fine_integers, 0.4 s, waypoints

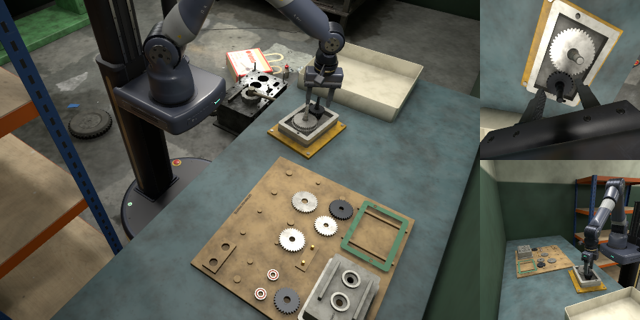R 481 234 105, 0 0 -100, -86 -51 0, 55. Base. Camera 800 -662 811, -39 56 -73, 82 58 0
48139,23439,10480,27259,-15617,46,5477,0,0,0

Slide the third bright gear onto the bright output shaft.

50669,17515,16169,27344,-15519,-72,5777,-4,-11,-4
